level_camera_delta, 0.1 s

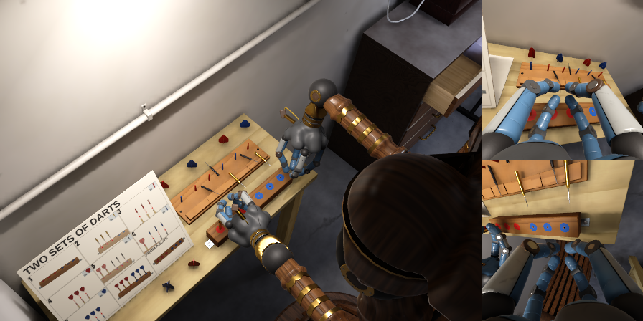R 209 1322 824, -20 92 -33, 98 15 -15, 22, tips 0 -21 179, 20 0 179, 0 20 179, -20 0 179. L 12 1326 699, -43 44 79, 20 -81 55, 21, tips 0 20 178, 21 0 179, 0 -21 179, -20 0 179. Base. Camera 1431, 3 84 54, 100 -3 0

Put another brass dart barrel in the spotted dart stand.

R500500500500500500499t500500500i500500500m500500500r500500500 L502500528484508482501t500500500m500500500 B500500500
